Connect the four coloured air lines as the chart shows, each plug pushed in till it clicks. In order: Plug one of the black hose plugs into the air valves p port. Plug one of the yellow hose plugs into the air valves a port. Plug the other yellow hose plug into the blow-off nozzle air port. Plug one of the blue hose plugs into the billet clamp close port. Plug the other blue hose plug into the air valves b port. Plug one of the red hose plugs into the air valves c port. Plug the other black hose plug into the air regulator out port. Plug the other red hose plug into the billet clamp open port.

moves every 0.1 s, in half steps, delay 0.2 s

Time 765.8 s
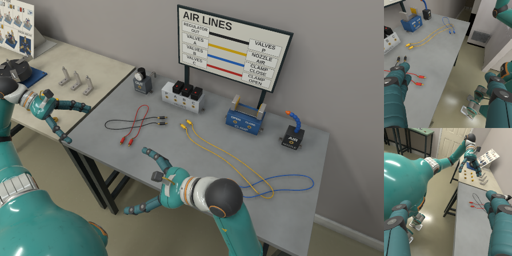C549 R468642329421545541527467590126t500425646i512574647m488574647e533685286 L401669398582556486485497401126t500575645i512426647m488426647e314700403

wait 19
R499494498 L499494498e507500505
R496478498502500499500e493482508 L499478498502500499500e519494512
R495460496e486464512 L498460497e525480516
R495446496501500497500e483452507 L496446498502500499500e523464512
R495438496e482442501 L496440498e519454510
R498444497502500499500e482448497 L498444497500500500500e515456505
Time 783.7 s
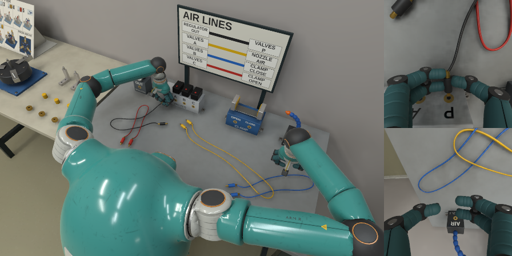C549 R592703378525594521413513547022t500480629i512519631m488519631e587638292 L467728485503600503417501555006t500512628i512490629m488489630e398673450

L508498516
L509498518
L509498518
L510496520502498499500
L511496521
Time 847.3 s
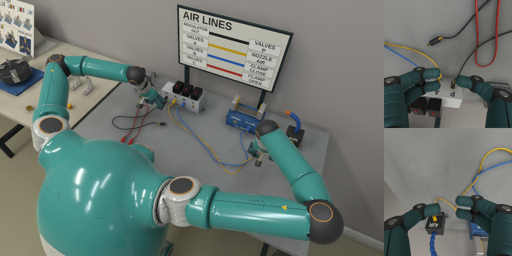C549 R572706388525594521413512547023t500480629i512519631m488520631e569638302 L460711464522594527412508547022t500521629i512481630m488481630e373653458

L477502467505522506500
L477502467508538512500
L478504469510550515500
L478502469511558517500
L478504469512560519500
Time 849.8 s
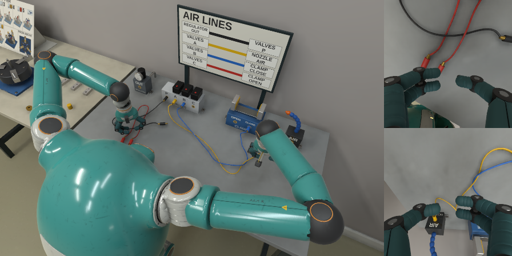C549 R572706388525594521413512547023t500480629i512519631m488520631e569638302 L436718430502600502599497514022t500521629i512481630m488481630e365648455

L492516488498536501500
L494520492500522500500
L495522494500510500500
L498514496
hold
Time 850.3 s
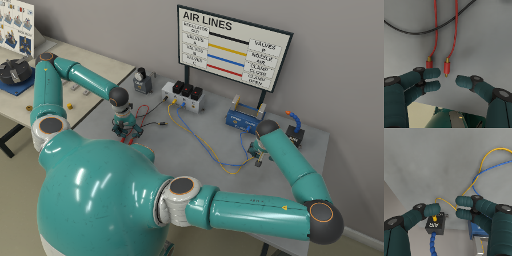C549 R572706388525594521413512547023t500480629i512519631m488520631e569638302 L433723427500600500597500477022t500521629i512481630m488481630e366650456

hold
L505516506500496500500
L508530512500492500500
L508538512500490500500
L507534510500492500500
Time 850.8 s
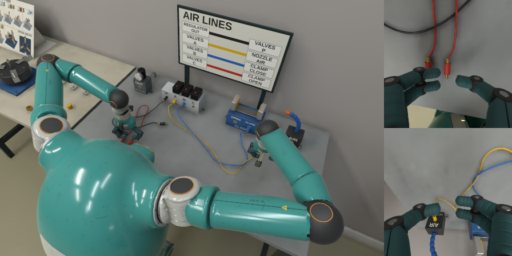C549 R572706388525594521413512547023t500480629i512519631m488520631e569638302 L433726427500600500597500476022t500521629i512481630m488481630e366652456

L510528502500492500500
L512520496500490500500
L511516495502488499500
L509514495500488500500
L505508497
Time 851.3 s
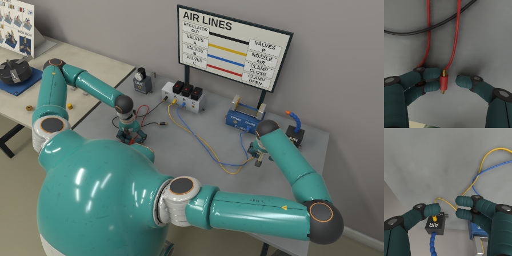C549 R572706388525594521413512547023t500480629i512519631m488520631e569638302 L436734428500600500599500485022t500521629i512481630m488481630e369658457

hold
Lt500500501
Lt500497501i500503501m500503501
Lt500496501i500504501m500504501
hold
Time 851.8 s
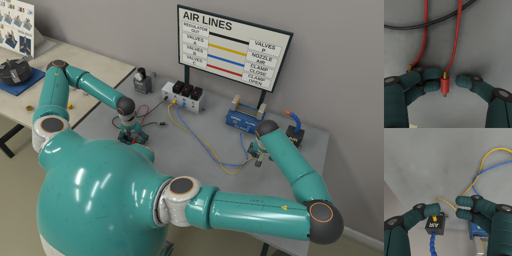C549 R572706388525594521413512547023t500480629i512519631m488520631e569638302 L437735428500600500599500490022t500520629i512481630m488481630e371660458

Lt500497500i500504500m500504500
Lt500497500i500505500m500505500
hold
Lt500497501i500504501m500504501
Lt500502501i500504501m500499501
